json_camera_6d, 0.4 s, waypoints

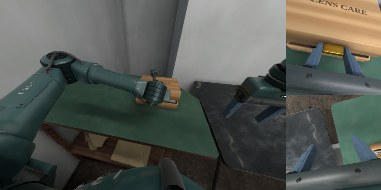R 304 63 287, 2 72 69, -98 -13 17, 79. L 70 3 493, 16 5 99, 98 14 -17, 44. Base. Head 13 39. Camera 404, 0 -78 -63
{"right": {"position": [0.304, 0.063, 0.287], "rotation": [-0.211, 0.680, -0.702, -0.977, -0.130, 0.167], "gripper": 0.079}, "left": {"position": [0.070, 0.003, 0.493], "rotation": [0.150, -0.988, 0.026, 0.975, 0.144, -0.169], "gripper": 0.044}, "base": [0.000, 0.000, 0.000], "head": [0.220, 0.680]}

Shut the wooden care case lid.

{"right": {"position": [0.304, 0.063, 0.287], "rotation": [-0.211, 0.680, -0.702, -0.977, -0.130, 0.168], "gripper": 0.079}, "left": {"position": [0.070, 0.011, 0.497], "rotation": [0.154, -0.987, 0.037, 0.975, 0.145, -0.170], "gripper": 0.041}, "base": [0.000, 0.000, 0.000], "head": [0.222, 0.680]}
